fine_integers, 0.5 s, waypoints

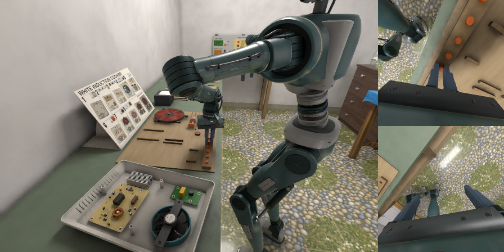R 378 -282 982, 0 0 -100, 0 -100 0, 110. L 281 245 814, 0 0 -100, 69 73 0, 12. Base. Camera -131 849 1275, 58 -66 -47, -75 -66 -1
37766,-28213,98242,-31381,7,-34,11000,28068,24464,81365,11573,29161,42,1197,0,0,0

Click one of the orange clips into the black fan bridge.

37766,-28212,98241,-31382,6,-33,11000,28040,24571,84217,11585,29154,51,714,1,0,0
